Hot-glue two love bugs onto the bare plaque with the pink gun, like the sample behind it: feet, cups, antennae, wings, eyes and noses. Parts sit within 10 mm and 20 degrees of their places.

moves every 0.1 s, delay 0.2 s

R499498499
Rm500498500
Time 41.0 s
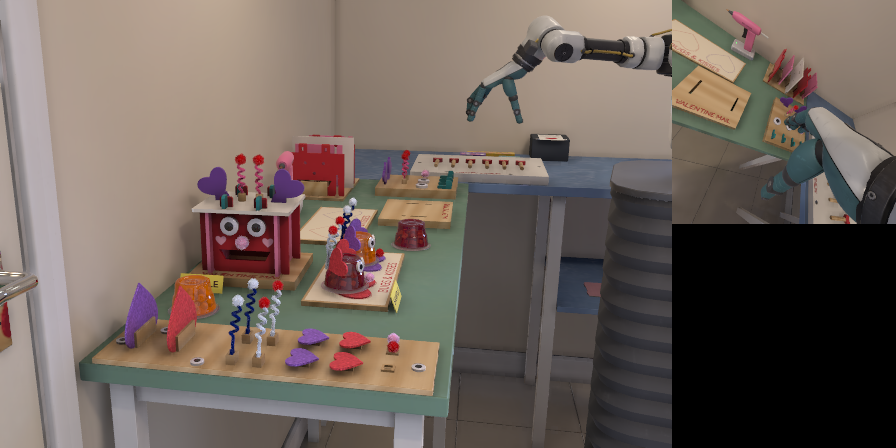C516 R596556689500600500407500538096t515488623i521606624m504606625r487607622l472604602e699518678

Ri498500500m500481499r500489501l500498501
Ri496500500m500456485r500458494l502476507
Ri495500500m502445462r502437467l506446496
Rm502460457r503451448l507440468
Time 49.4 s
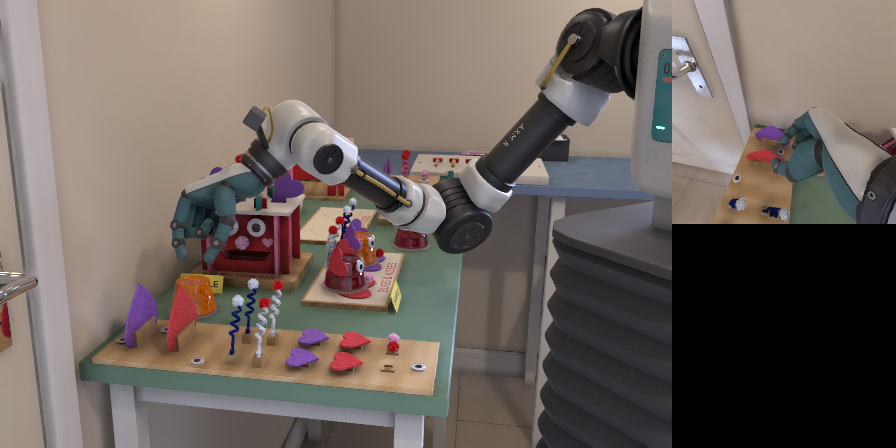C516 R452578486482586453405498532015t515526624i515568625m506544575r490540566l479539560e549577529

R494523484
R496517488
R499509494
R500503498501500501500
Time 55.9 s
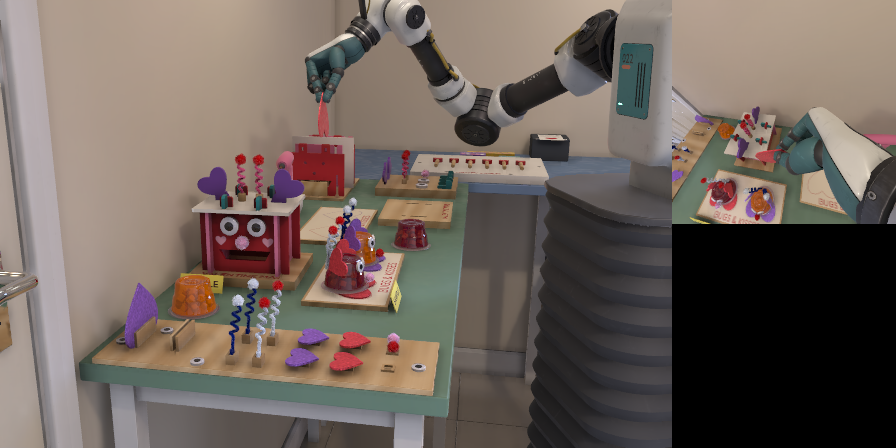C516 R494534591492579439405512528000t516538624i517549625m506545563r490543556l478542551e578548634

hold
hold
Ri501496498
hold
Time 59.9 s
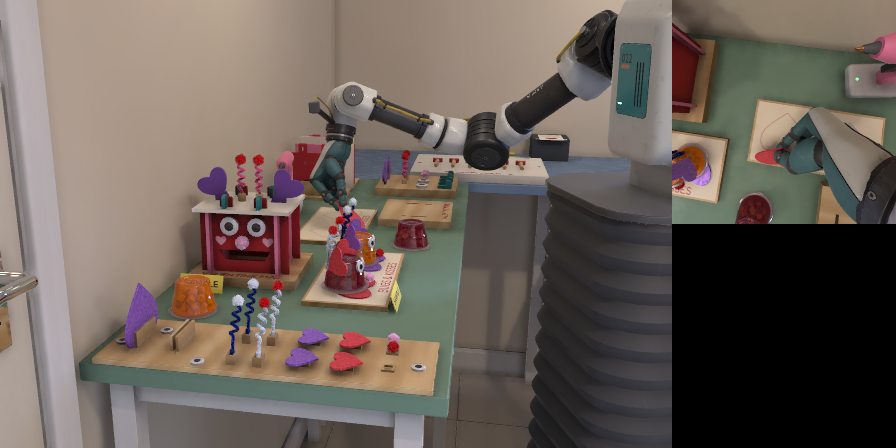C516 R501593619537571440428563530000t516537625i517551626m506545563r490543556l478542551e580560628

Rt500484499i498523499m500498507r500499504l500499503
Rt499492500i498515499m500498505r500498507l501498505
Rt499501500i499503499m500500505r500500504l501499503
Rt500504500i500498500m500501505r500500504l501498503
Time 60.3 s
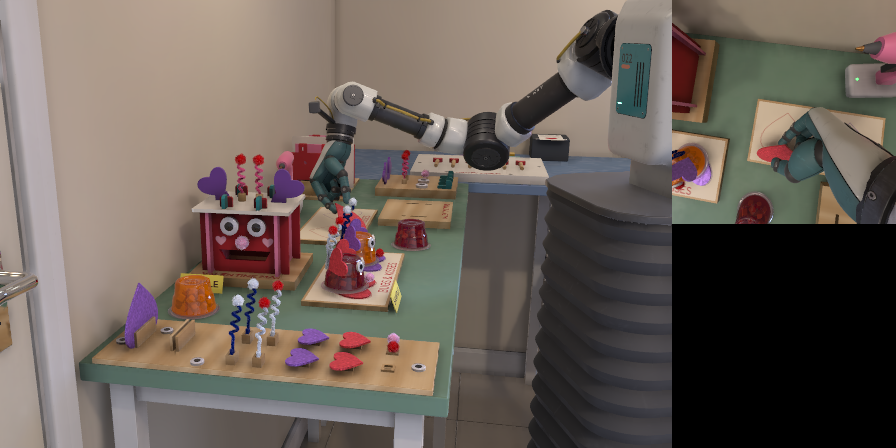C516 R501592619537571440428563530017t515523624i516566626m506543567r490542559l478541553e580560628

R501499499m500501504r500500502l501499503
R498503499r500500502
R496509500r500500502l500500502
R493514500r500499501
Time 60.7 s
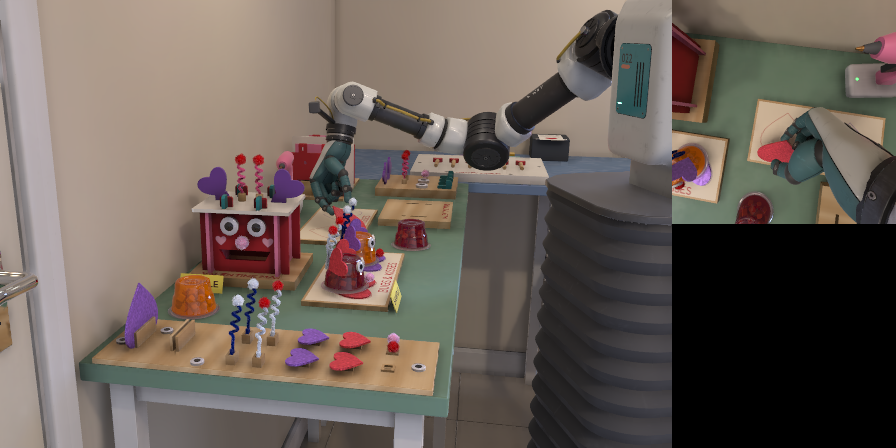C516 R501593619537571440428563530018t515524624i515570625m506543573r490541564l479539557e580560628

R492517500r500499501
R490515500
R489511500
R486505501
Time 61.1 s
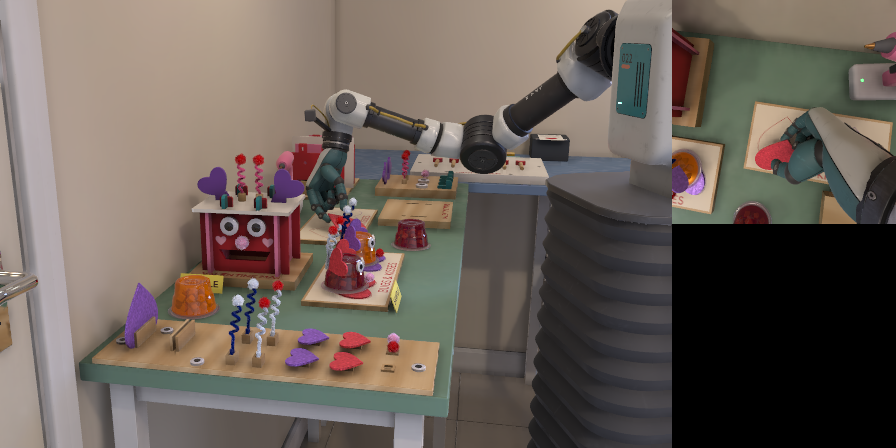C516 R499598619537571440428563530017t515524624i515570625m506543574r490540566l479539559e577562624

R486498502
R489485502
R495474501
R499469500
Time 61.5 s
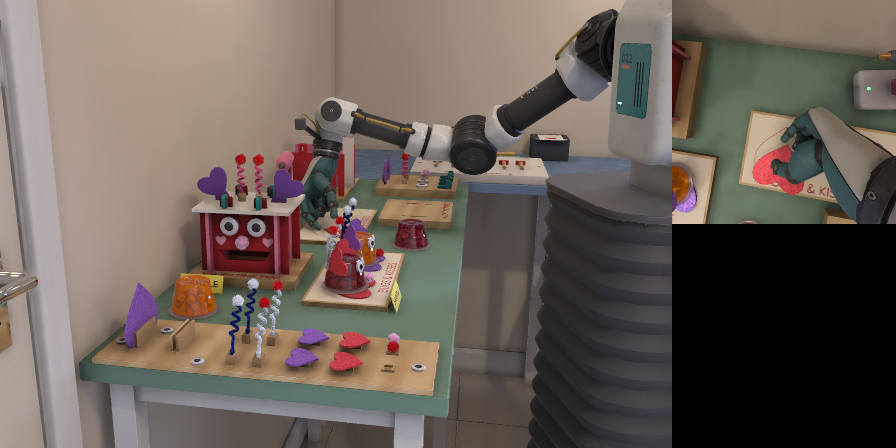C516 R493601620537570439428563529017t515524624i515570625m506543574r490540566l479539559e571560619

R502472499
R502482499
R501491499
hold
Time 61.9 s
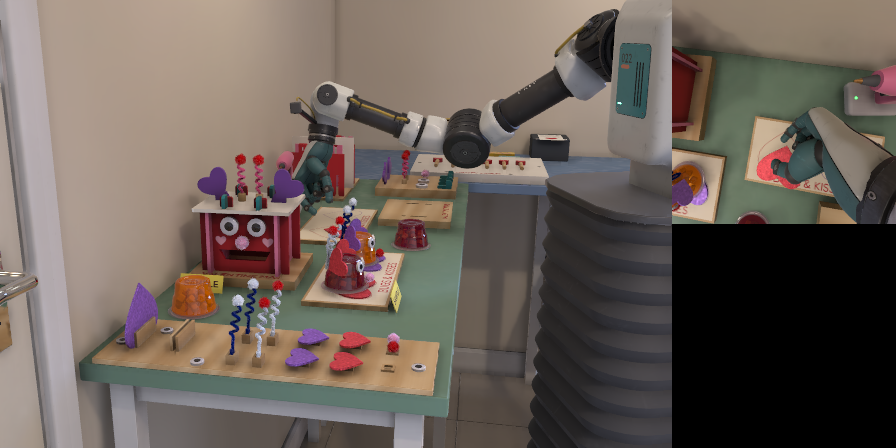C516 R492591620537571440428563530017t515524624i515570625m506543574r490540566l479539559e568557620

hold
hold
hold
R502498499
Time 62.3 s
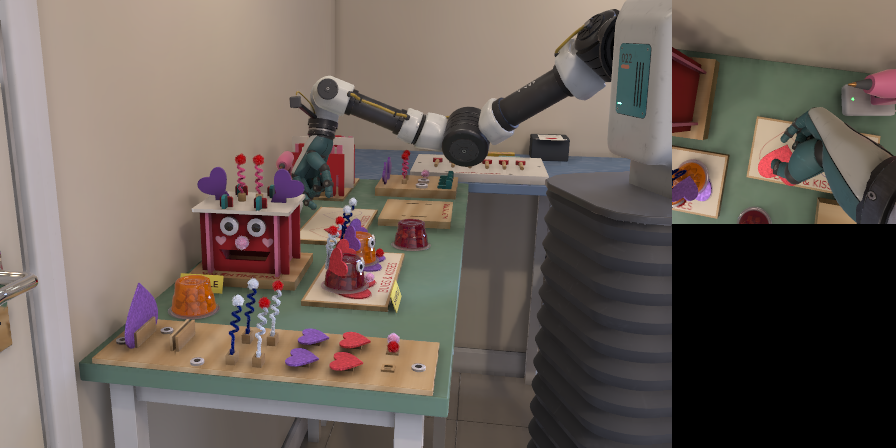C516 R492590620537571440428563530017t515524624i515570625m506543574r490540566l479539559e568557619

R503498499
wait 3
R498482498502500504500
R495465497504499508500t501506499i501493499r500500499
R492444494506498513500t500499500i500499500r499500500
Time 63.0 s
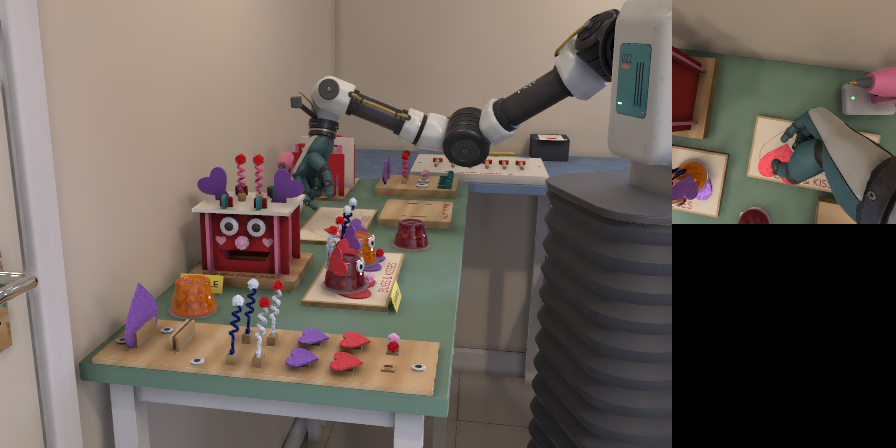C516 R492590620537571440428563530017t515524624i515570625m506543574r490540566l479539559e569557620

R492433491507499515500t501508498i501491498m500500499r500500499l500500499
R493426488506500517500t499498500i499501500m500500501r500500501l500500501
R495426486505502516500t500505499i500495499m500500499r500500499l500501500
R493429484504504515500t499496501i499504501m500500501r500500501l500500501
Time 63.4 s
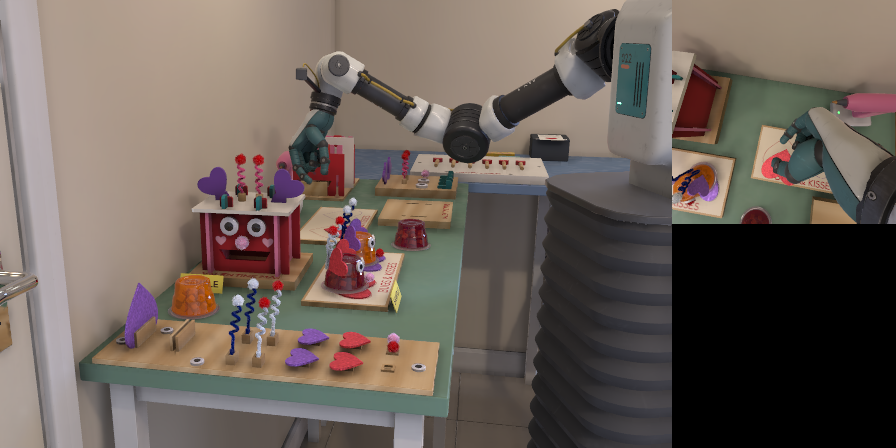C516 R489573619527579445420550532012t515527623i516566625m506543574r490540565l479539559e569555623

R491435484503506514500
R490449486503505512500
R491465488503504510500t500499501
R494481493
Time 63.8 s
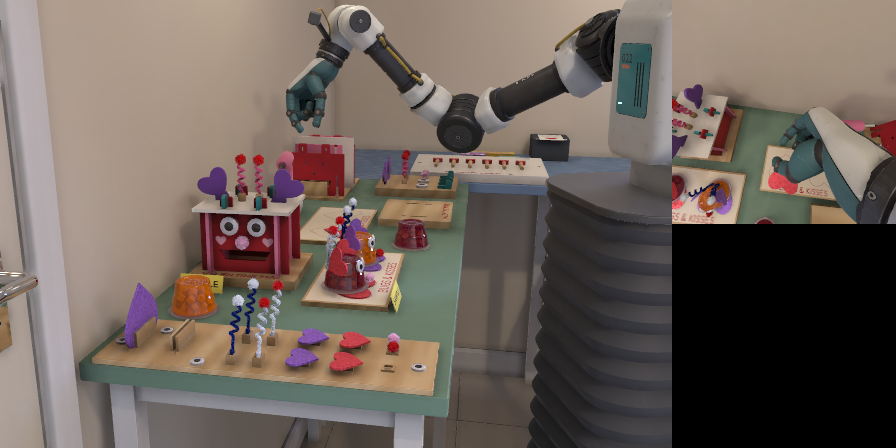C516 R485547614508586450413531539013t515527624i515566625m507543574r490540566l478539560e565550623

hold
hold
hold
hold
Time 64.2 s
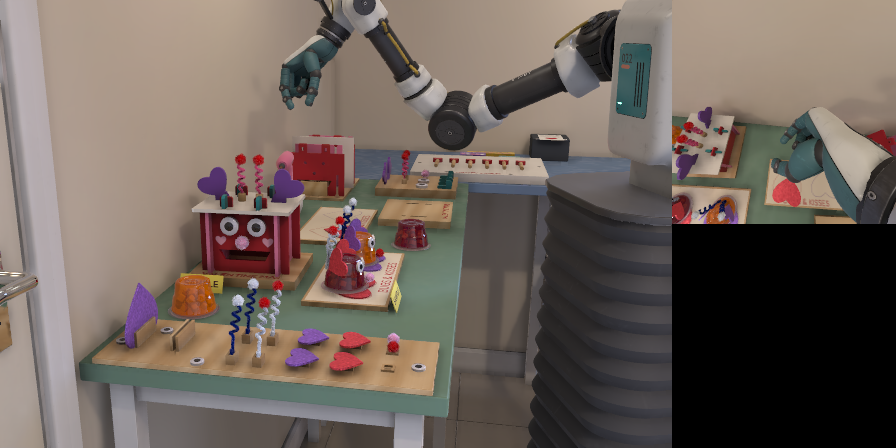C516 R482538611498588452412522543014t515526625i515567625m507543574r490540566l478539560e561548619

B502502502
B506510508
B513521518
B520532527
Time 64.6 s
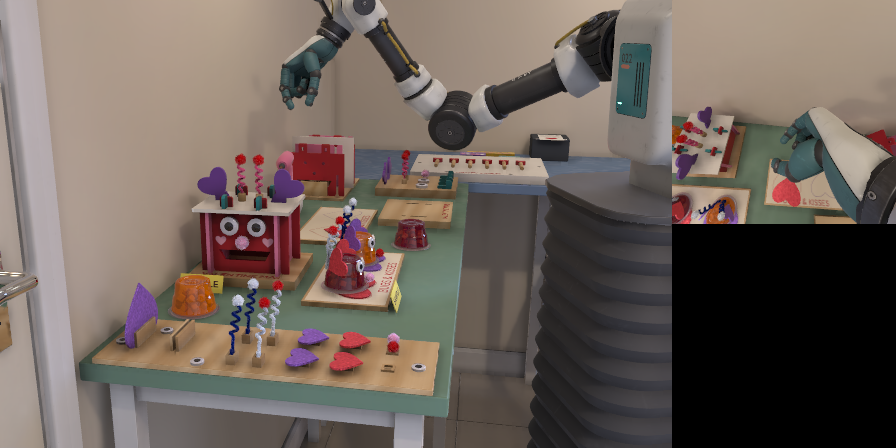C516 R482538611498587452412522543014t515526625i515567625m507543574r490540566l478539560e561548619

B526542536
B530550542
B533556547
B534559549
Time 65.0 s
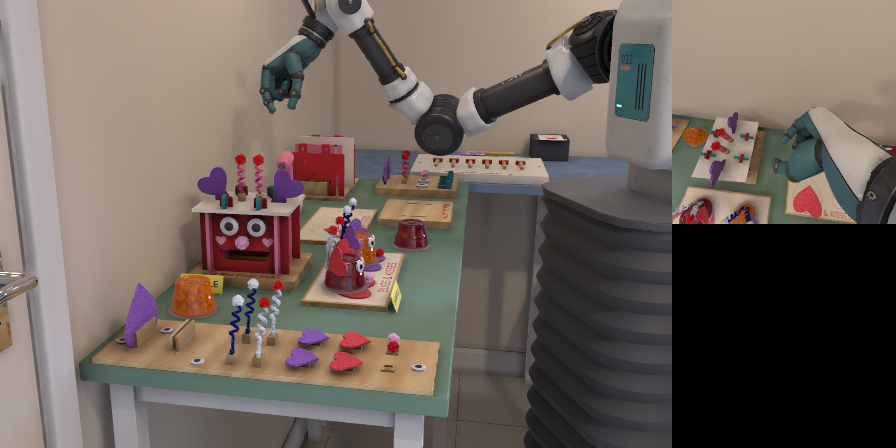C516 R472538588501587451409522537014t515526625i515567625m507543574r490540566l478539560e550548600

B534559550
B533557548
B531552544
B527545538
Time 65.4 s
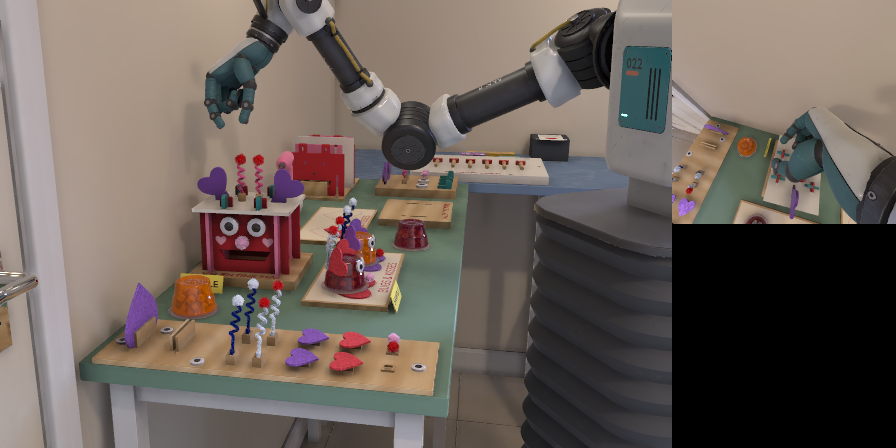C516 R454538532509588453405522522014t515526625i515567625m507543574r490540566l478539560e529548554

B522536531
B516526523
B509515513
hold
